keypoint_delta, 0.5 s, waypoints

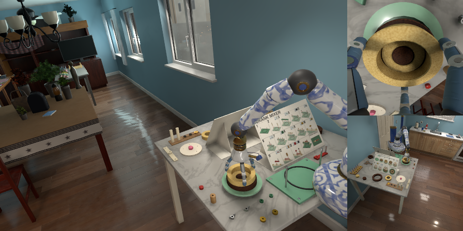R 219 787 924, 0 100 -1, -90 -1 -44, 138, tips 0 -82 146, 66 36 148, -65 36 148. Base. Camera 876, -7 41 91, 99 16 0

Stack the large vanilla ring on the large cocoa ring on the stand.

R500498500503500502495500498t500496500i504502500m497502500
